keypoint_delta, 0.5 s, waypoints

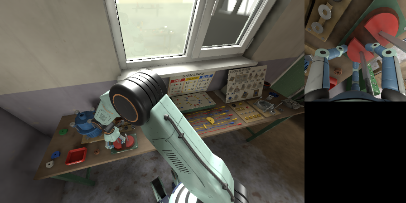R -236 667 278, 2 100 -1, 43 -2 -90, 50, tips 0 -29 146, 31 18 146, -28 18 146. Base. Head -26 46. Camera 1427, 0 72 70, 100 0 0

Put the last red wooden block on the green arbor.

R500500500496500509504500491t500494500i505502500m495502500
